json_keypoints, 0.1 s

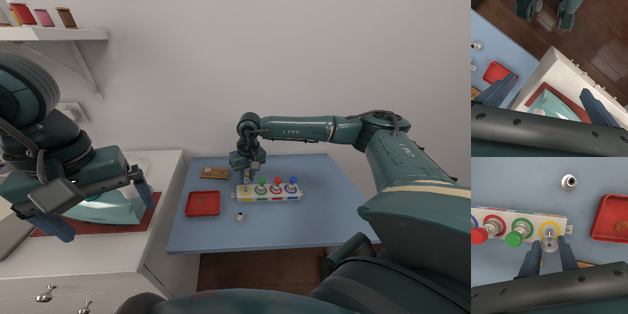R 438 -265 90, 0 0 -100, 11 99 0, 28. L 343 75 247, 0 0 -100, 0 100 0, 110. Base. Camera 106 -41 494, 70 -38 -61, -48 -88 0
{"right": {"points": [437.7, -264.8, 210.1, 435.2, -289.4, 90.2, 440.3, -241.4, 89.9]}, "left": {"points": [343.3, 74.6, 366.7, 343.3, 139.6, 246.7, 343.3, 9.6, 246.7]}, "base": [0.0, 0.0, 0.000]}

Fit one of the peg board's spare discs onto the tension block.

{"right": {"points": [437.6, -265.0, 203.4, 435.6, -284.5, 83.5, 439.7, -246.3, 83.3]}, "base": [0.0, 0.1, 0.000]}
